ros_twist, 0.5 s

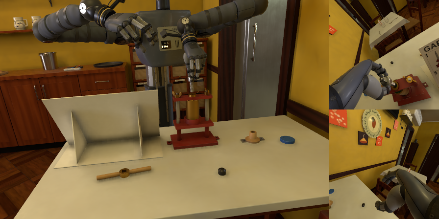R 526 -248 434, 20 54 -81, 93 15 34, 59, tips 15 10 124, 24 84 125, 6 84 125, -10 40 66, -22 39 60. L 411 -37 290, -1 -1 -100, -99 13 1, 25, tips 15 -26 124, 24 -66 125, 6 -66 125, -10 -43 56, -22 -42 51. Camera 1201 -457 465, -89 33 -33, 37 93 -6

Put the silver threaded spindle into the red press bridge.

right_twist: {linear: {x: 0.000, y: 0.000, z: 0.000}, angular: {x: 0.00, y: 0.00, z: 0.00}}
right_gripper: {position: 0.059}
right_thumb: {thumb_x: 0.000, thumb_y: 0.000, thumb_z: 0.000}
right_index: {index_x: 0.000, index_y: 0.000, index_z: 0.000}
right_middle: {middle_x: 0.000, middle_y: 0.000, middle_z: 0.000}
right_ring: {ring_x: 0.000, ring_y: 0.000, ring_z: 0.000}
right_little: {little_x: 0.000, little_y: 0.000, little_z: 0.000}
left_twist: {linear: {x: -0.005, y: 0.004, z: -0.004}, angular: {x: -0.02, y: -0.01, z: 0.00}}
left_gripper: {position: 0.010}
left_thumb: {thumb_x: 0.000, thumb_y: 0.000, thumb_z: 0.000}
left_index: {index_x: 0.000, index_y: 0.000, index_z: 0.000}
left_middle: {middle_x: 0.000, middle_y: 0.000, middle_z: 0.000}
left_ring: {ring_x: 0.000, ring_y: 0.000, ring_z: 0.000}
left_little: {little_x: 0.000, little_y: 0.000, little_z: 0.000}
